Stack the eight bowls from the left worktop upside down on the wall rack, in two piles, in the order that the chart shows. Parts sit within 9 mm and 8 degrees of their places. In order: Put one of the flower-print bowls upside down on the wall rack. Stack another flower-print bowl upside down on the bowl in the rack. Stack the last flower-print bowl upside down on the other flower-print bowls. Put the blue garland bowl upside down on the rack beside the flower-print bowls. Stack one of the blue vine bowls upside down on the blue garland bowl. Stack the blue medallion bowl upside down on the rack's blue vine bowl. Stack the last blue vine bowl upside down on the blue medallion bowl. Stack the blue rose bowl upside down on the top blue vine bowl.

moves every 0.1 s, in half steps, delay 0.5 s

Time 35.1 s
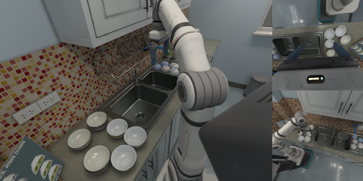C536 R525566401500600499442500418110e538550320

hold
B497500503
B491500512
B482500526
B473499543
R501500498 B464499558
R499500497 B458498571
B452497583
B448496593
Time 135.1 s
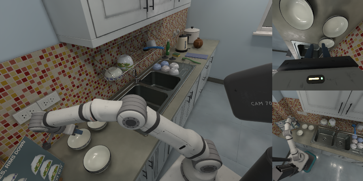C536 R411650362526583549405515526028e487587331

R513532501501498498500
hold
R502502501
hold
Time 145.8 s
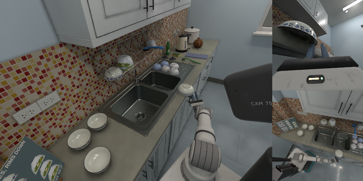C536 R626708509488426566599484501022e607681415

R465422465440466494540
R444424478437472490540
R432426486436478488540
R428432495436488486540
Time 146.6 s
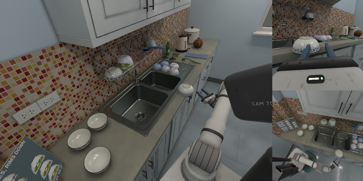C536 R626688495454492588589495546059e622614403

R477498527491502496500
R490504518496502498500
hold
hold
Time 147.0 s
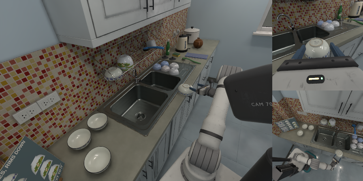C536 R613678497455527585589502546095e608590397

hold
R495508513
R487516525
R481524535
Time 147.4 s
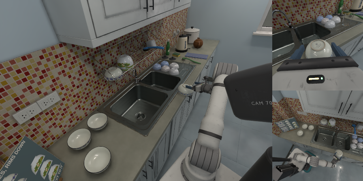C536 R610678501457532584589502545095e605589398

R479526539
R481522533
R486518527
R491512516
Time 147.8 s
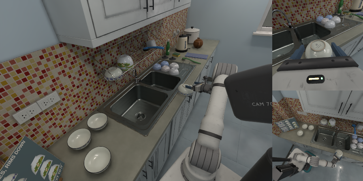C536 R609679504457532584589502545095e604591400

R496506509
R498502504
hold
hold
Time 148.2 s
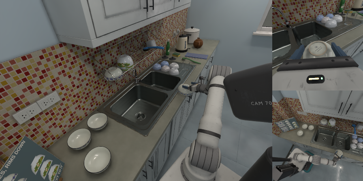C536 R605684511457532584589502545095e603596405

R500500500500500500464
hold
hold
hold
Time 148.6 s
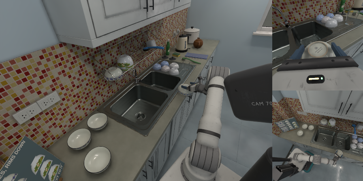C536 R605685512457532584589502545095e602598406

hold
hold
R500498500
R500492500
